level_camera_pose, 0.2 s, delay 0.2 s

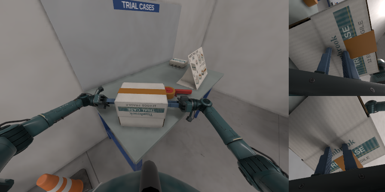R 124 369 402, -100 0 6, -6 -38 -92, 24. L -147 371 420, 100 1 -6, -2 -82 -57, 24. Base. Camera 478, 0 62 79, 100 0 0
R531592351400500506494462408024 L463593355600501494498418443024 B500500500

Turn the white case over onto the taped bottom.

R530590351400500506494462408024 L464590355600501494498418443024
